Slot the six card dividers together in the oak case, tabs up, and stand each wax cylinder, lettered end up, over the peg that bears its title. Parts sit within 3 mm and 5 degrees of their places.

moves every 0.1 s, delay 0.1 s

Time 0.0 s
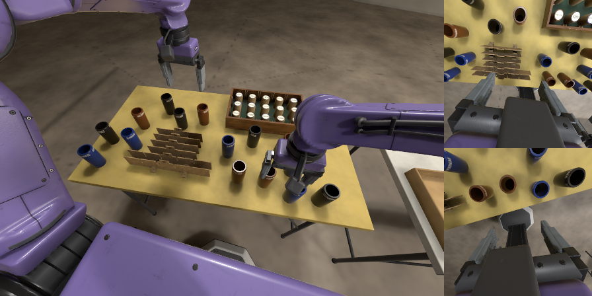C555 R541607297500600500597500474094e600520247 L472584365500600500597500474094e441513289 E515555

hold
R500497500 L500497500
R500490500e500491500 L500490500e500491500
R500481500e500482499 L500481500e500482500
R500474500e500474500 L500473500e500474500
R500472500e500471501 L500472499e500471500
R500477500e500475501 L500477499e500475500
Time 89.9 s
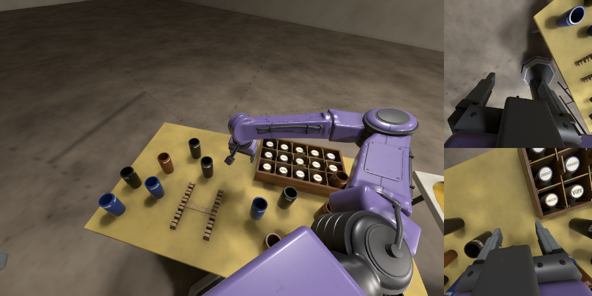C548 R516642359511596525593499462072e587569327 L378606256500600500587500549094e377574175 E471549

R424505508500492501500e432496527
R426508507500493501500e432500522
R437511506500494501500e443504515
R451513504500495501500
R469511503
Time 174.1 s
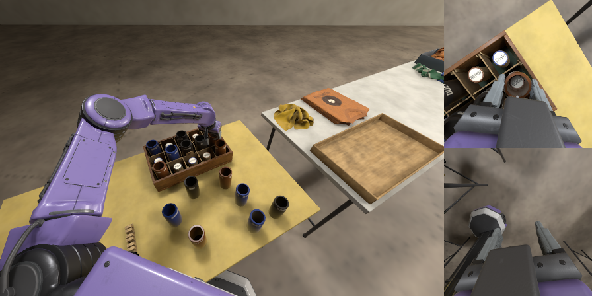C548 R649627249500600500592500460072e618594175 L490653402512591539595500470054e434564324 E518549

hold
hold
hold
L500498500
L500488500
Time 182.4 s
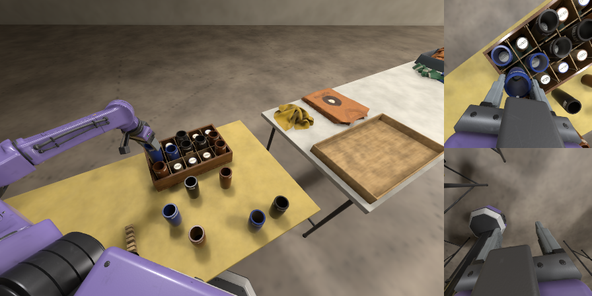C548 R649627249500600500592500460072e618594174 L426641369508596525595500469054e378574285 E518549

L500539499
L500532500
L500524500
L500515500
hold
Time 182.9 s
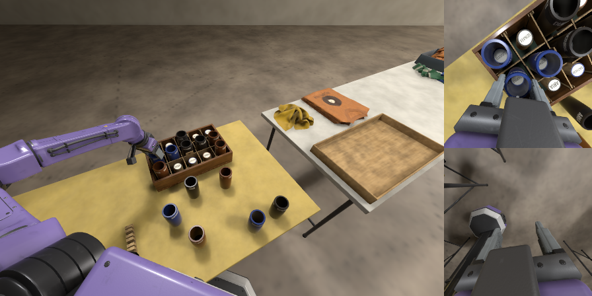C548 R649627249500600500592500460072e618594174 L426653369508596525595500469054e379573288 E518549

hold
hold
hold
L500501500500500500518
hold
hold
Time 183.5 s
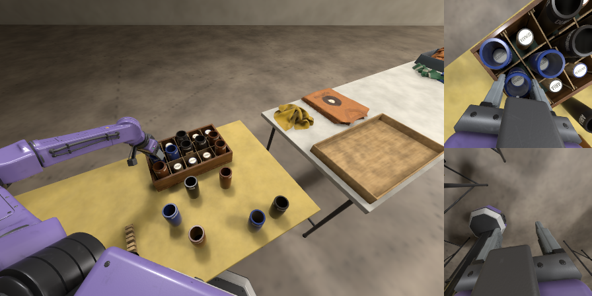C548 R649627249500600500592500460072e618594175 L426654369508596526595500469071e379573288 E518549

hold
L500498500
L500487500
L502475499
L514465494
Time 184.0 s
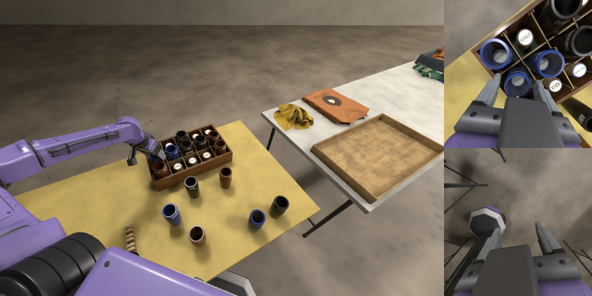C548 R649627249500600500592500460072e618594174 L426651369508596526595500469072e379573287 E518549

L529463488
L547470481
L559479476
L566489472
L569495470e525465528
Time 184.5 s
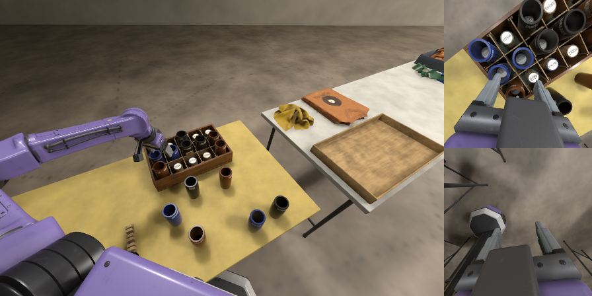C548 R649627249500600500592500460072e618594175 L442640363508596526595501469072e381567290 E518549

L570499470e532463532
L571501470e538465535
L571502470500500499500e545466536
L572503469e551468536
L572503469e557471534
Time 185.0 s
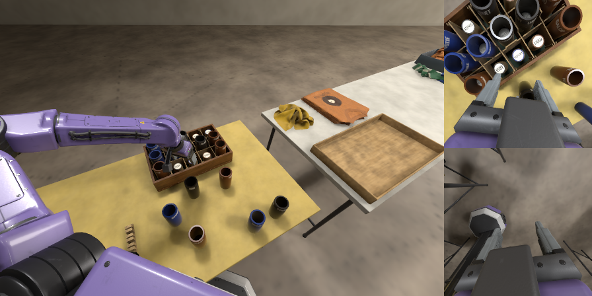C548 R649627249500600500592500460072e618594175 L468640352507596526595501469072e396553303 E518549

L572503469e562475532
L572503469e565479529
L572503470e568483526
L573503470e571486522
L573503470e572490517
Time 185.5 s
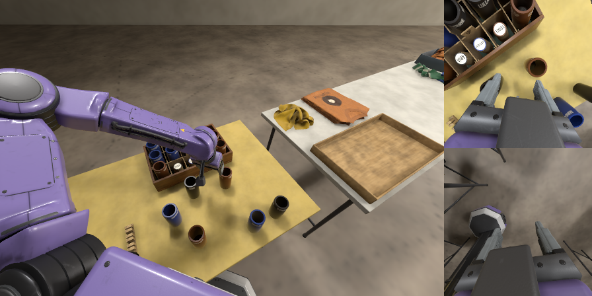C548 R649627249500600500592500461072e618594175 L495641341507596526595501470072e420545314 E518549

L573503469e573493512
L573502470e572497507
L572502470e571500503
L572503470e570504499
L572504470e569507495
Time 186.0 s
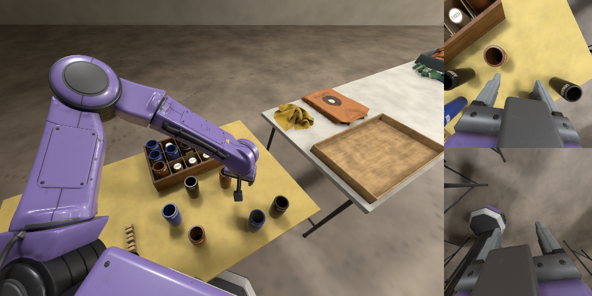C548 R649627249500600500592500460072e618594175 L522642329507596526595501469072e448543317 E518549

L573505470e568511491
L572506470e567515488
L570508471e563518485
L560511475e554521486
L547514480e542520488
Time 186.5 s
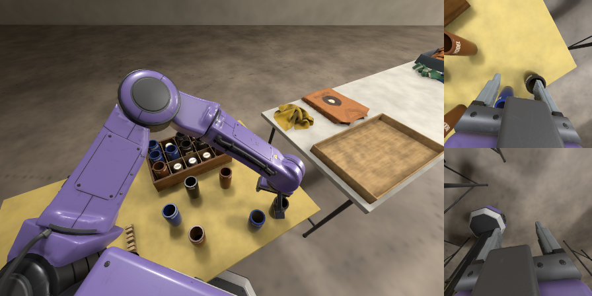C548 R649627249500600500592500460072e618594175 L546645319507596526595501470072e468547314 E518549

L529511487e526515492
hold
hold
hold
L501500500
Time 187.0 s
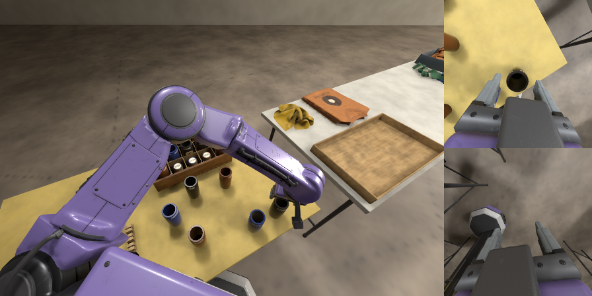C548 R649626249500600500592500461072e618594175 L555647315508596526595500469072e479552310 E518549

hold
hold
L501506500501500500500
L501513499
L500518499
L500520500
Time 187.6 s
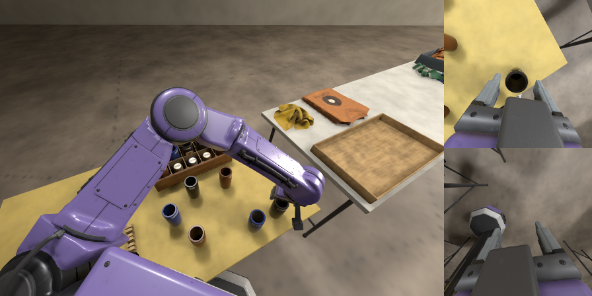C548 R649626249500600500592500460072e618594175 L556650315508596527595500469072e481553310 E518549

L500519500
L500516500
L499511500
hold
hold
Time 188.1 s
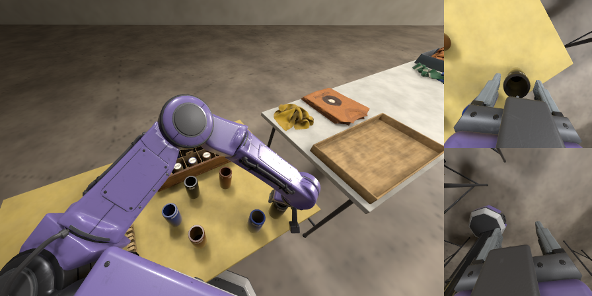C548 R649626249500600500592500461072e618594175 L556656315508596527595500469072e483555310 E518549

hold
hold
L500500500500500500477
hold
hold
hold
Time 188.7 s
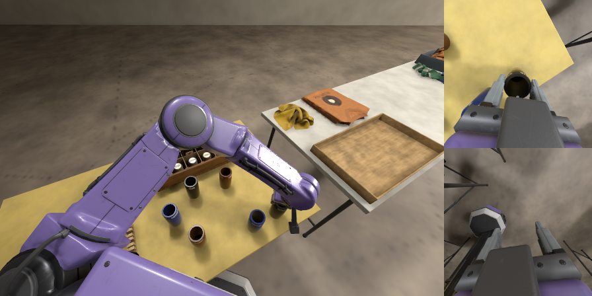C548 R649626249500600500592500460072e618594175 L556656315508596527595500469053e483556310 E518549

L500498500500500500493e497502503
L500488500500500500504
L498474501
L492457505
L484445510e469468504
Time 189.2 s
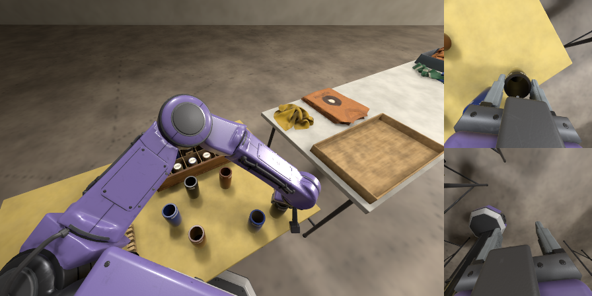C548 R649627249500600500592500460072e618594174 L556654315509596527595500469053e481555310 E518549

L472442518e457467507
L460447526e447470510
L450456532e440475510
L444466536e436481510
L440475538e434488509
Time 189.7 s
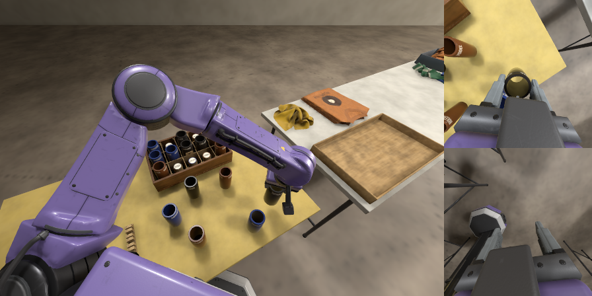C548 R649627249500600500592500460072e618594175 L543633323509596527595500469053e461542314 E518549

L437482540e433494507
L435487541e433499505
L435491541e433503502
L434493541e435506498
L434494541e436510495
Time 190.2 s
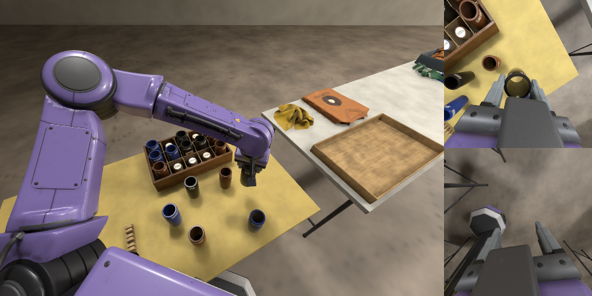C548 R649627249500600500592500461072e618594175 L522627337509596527595500469053e441541316 E518549

L434493542e438513492
L434494541e441515489
L434494542e444517487
L435494541e448518485
L434494541e453519484
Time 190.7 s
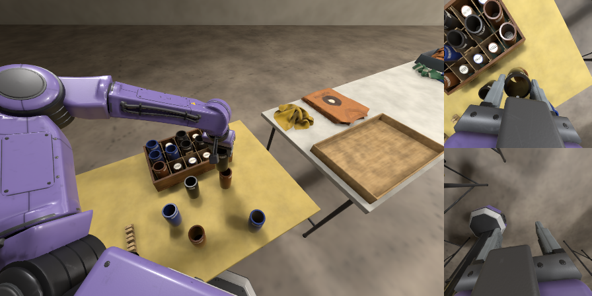C548 R649627249500600500592500461072e618594175 L496624354509596527595500469053e413547312 E518549

L435494541e458519484
L435494541e463519484
L435494541500500500500e467519484
L435494541e472517485
L435494541e477518488
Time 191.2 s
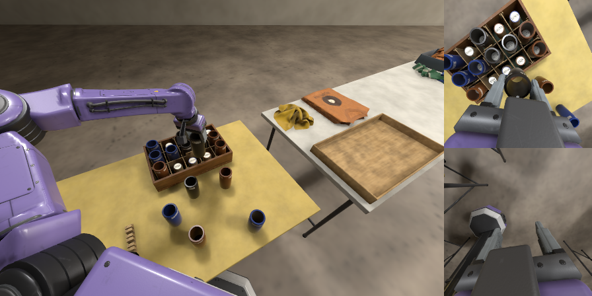C548 R649627249500600500592500461072e618594175 L474622368509596526595500469053e401553307 E518549

L435495541
L435497541
L435500541
L437504539
L447510533
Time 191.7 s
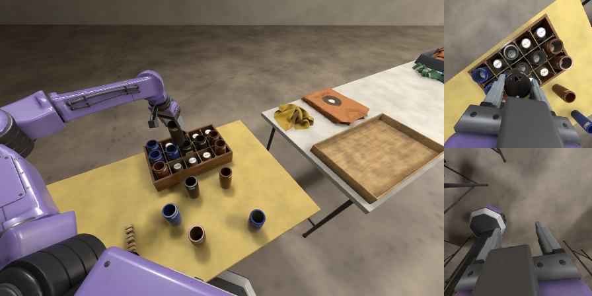C548 R649627249500600500592500461072e618594175 L447620386509596526595499469053e393559303 E518549

L460514525
L475512515
L488507508
L495503503
hold
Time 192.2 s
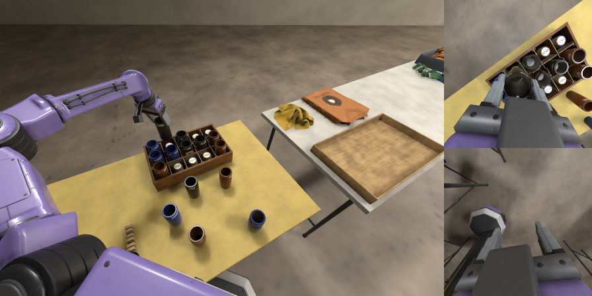C548 R649627249500600500592500460072e618594174 L434624393509596526595500469053e394561303 E518549

hold
hold
hold
L501511500
L501523500e500509503
L501538500
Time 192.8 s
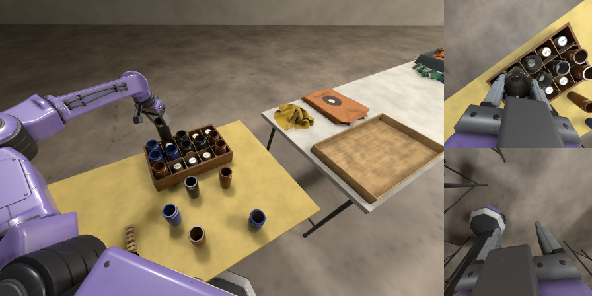C548 R649627249500600500592500460072e618594175 L434627394509596527595500469053e394562304 E518549

L501546500
L500549500
L500547499
L500543499
L500538499
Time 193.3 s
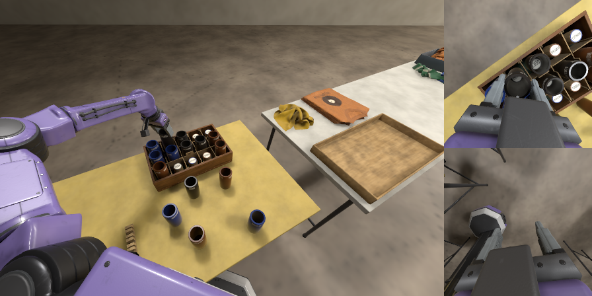C548 R649627249500600500592500460072e618594174 L434644394509596526595500469053e395567307 E518549

L500531499
L500524499
L500515499
hold
L500503500
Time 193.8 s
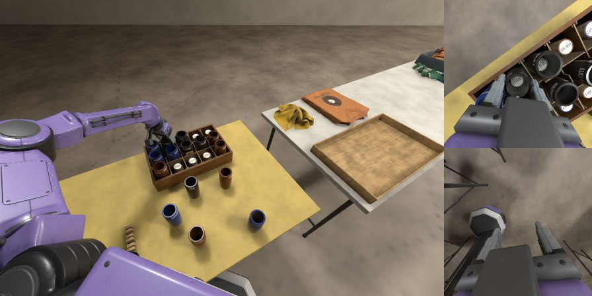C548 R649627249500600500592500460072e618594174 L434653394509596527595500469053e397569308 E518549

hold
hold
hold
L500501500500500500519
hold
hold
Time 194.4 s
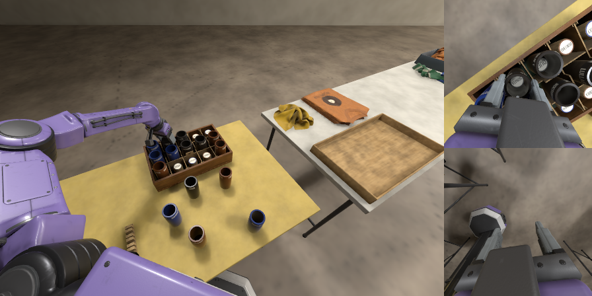C548 R649627249500600500592500460072e618594175 L434654394509596527595500469062e397569309 E518549

hold
L500493500
L500480500e496498497
L507469496
L520462487
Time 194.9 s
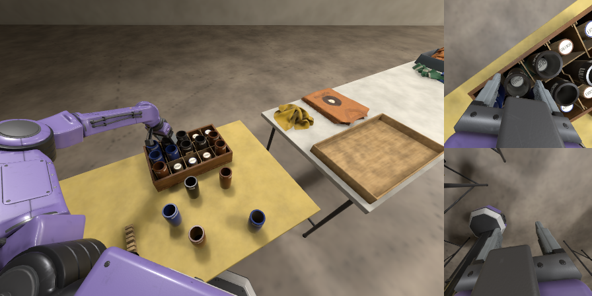C548 R649627249500600500592500461072e618594174 L434651394509596527595500469072e396568307 E518549

L536466477501500499500
L550475468502500499500
L559486463503500499500e500489497
L563494460503500499500e505490502
L564499459503500499500e510490506
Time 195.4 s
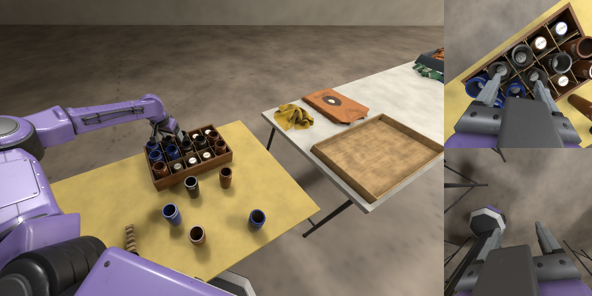C548 R649627249500600500592500460072e618594175 L449640384509595529595500469072e395563305 E518549

L565501458503500498500e515489510
L565502458503500498500e521487513
L566503457503500498500e526486516
L566504457503500499500e531485518
L565505457504501499500
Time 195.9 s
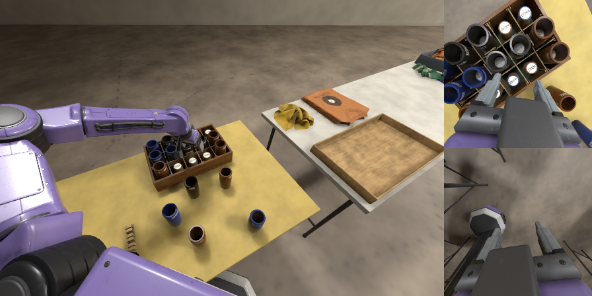C548 R649627249500600500592500460072e618594175 L474641369511594533595500470072e403558310 E518549

L565507458
L564508458503501498500e549487520
L558511462503500498500e549493519
L548515468
L534514478
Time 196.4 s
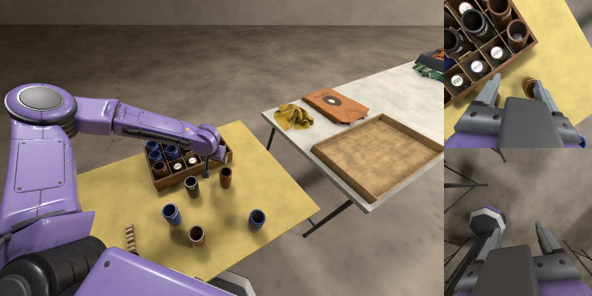C548 R649627249500600500592500460072e618594175 L498644353512592538595501469072e420554318 E518549

L519510487
hold
hold
hold
hold
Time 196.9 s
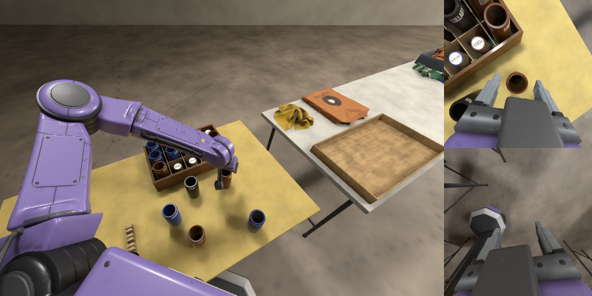C548 R649627249500600500592500460072e618594175 L505647349512592538595500469072e426554320 E518549

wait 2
L500506499
L500513499501500500500
L500518498
L500521499
L500519500
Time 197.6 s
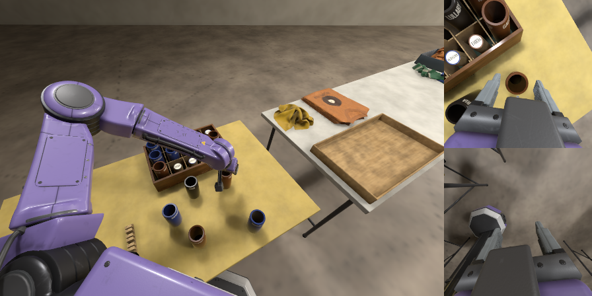C548 R649627249500600500592500460072e618594175 L505650348513591539595500469072e427555320 E518549

L500517500
hold
hold
hold
hold
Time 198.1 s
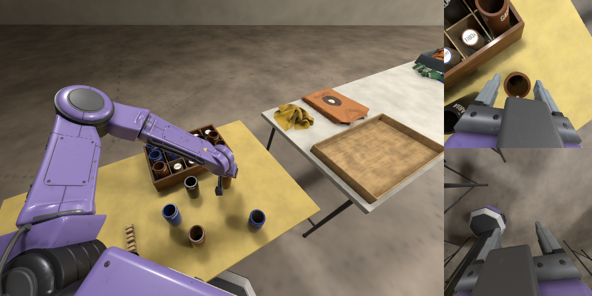C548 R649627249500600500592500460072e618594175 L505656348513591539595500469072e429558322 E518549

hold
L500501500500500500477
Le497503500
hold
L500500500500500500493
L500494500
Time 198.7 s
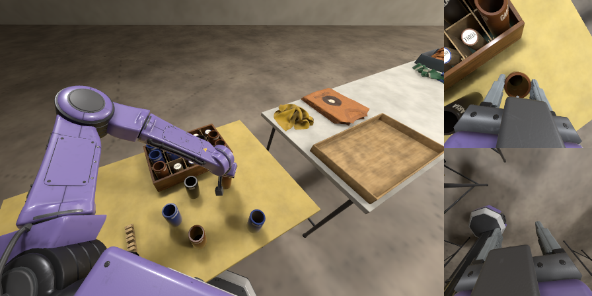C548 R649626249500600500592500461072e618594175 L505656348513591539595500469053e428558322 E518549

L499483500
L496468505
L491455513e478480488
L483448523e470481485
L476447532e466486484
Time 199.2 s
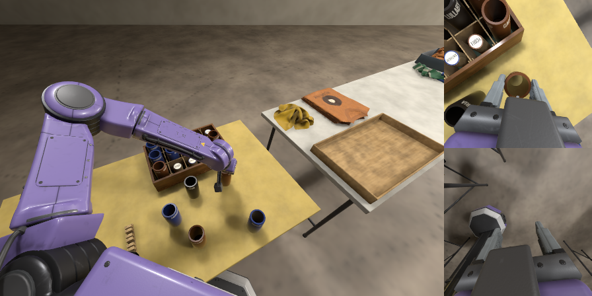C548 R649626249500600500592500461072e618593175 L503646350513591539595500469053e423553319 E518549

L470451539
L466456545
L464460548
L463464550500500500500
L466472546e480506491
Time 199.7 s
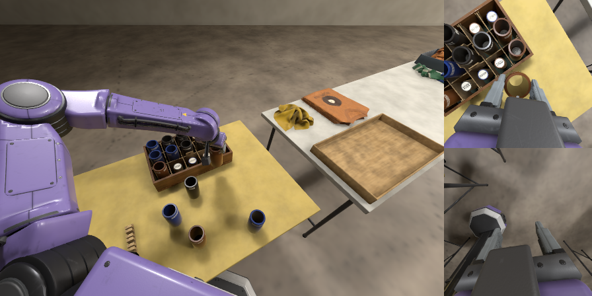C548 R649627249500600500592500460072e618594175 L493631364513591539595500469053e413551314 E518549

L471483538
L479493527
L487498516
hold
hold
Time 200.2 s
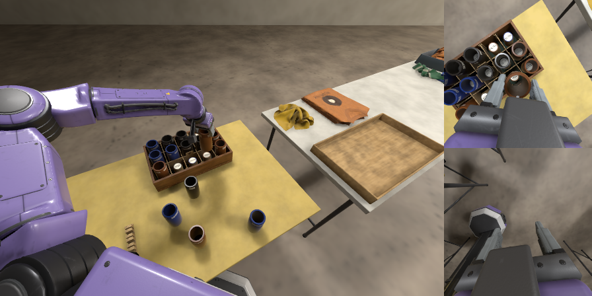C548 R649626249500600500592500461072e618594174 L483624378513591539595500469053e408553311 E518549

hold
hold
hold
hold
L500511499
L501524498
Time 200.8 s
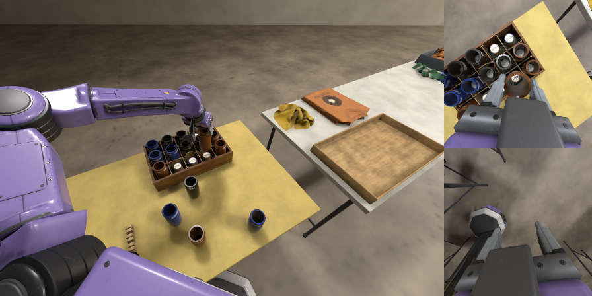C548 R649626249500600500592500460072e618594175 L482624378513591539595500469053e408553312 E518549

L500538498
L500546498e505516509
L500548499e505517509
L500547499e506517509
L500543499e507517509
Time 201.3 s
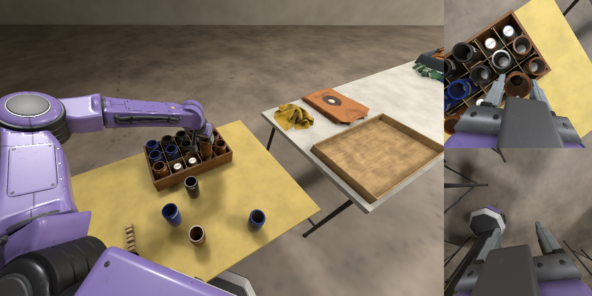C548 R649627249500600500592500460072e618594174 L482638378512591539595500469053e409557314 E518549

L500539499
L500532499
L500525499
L500515499
hold
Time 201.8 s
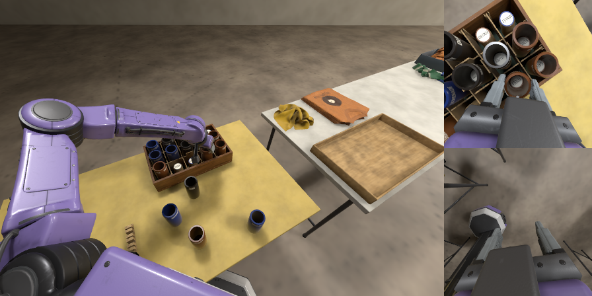C548 R649627249500600500592500460072e618594174 L483652377513591539595500469053e412563317 E518549

hold
hold
hold
L500500500500501500519
hold
hold
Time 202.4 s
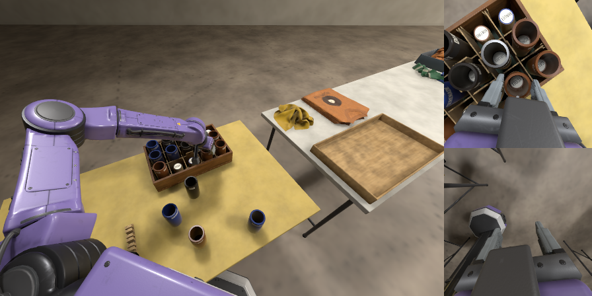C548 R649627249500600500592500460072e618594175 L483653378513591539595500468072e412563317 E518549

L499500500500500500500
L499494500
L500483500
L504471494
L512463483500502500500
L521466468500504500500e496484493
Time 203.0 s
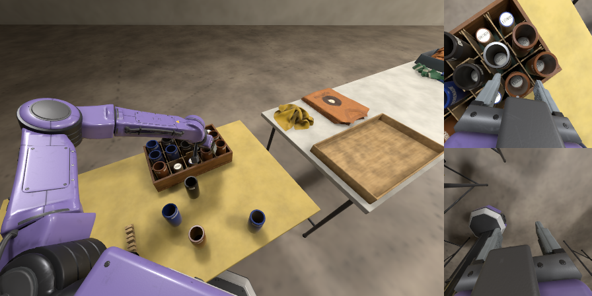C548 R649627249500600500592500460072e618594174 L483648377513591539595500468072e411560316 E518549

L530475455500506500500e499485495
L535485445500508500500e506488499
L538493441500509500500e513488502
L540498438500509500500e519488505
L540501438499510500500e524489506
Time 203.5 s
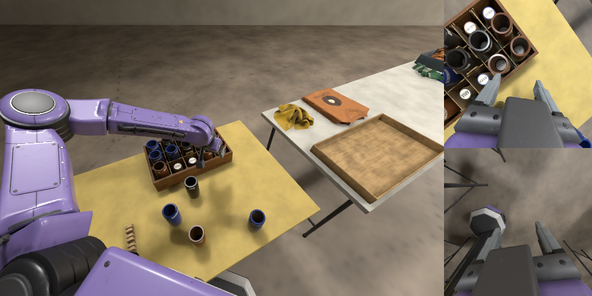C548 R649627249500600500592500461072e618594175 L493640362516591538592500461072e412556315 E518549

L540502437499510500500e529491508
L540503438499510500500
L540504437500510500500
L540504437500511500500
L540505437500511500500e546493507
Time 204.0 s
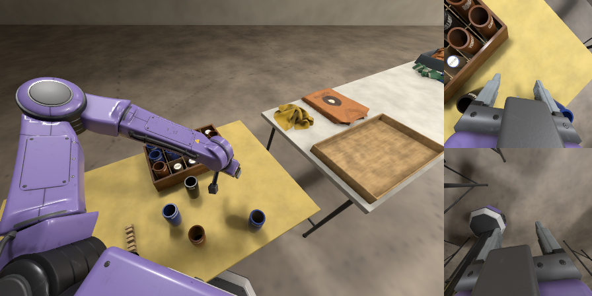C548 R649627249500600500592500460072e618594175 L510641336521591535586500449072e426550318 E518549

L540505437499510500500e549496506
L540507438499509500500e553500505
L540509438499509500500
L535512444500508500500
L529514454500507499500
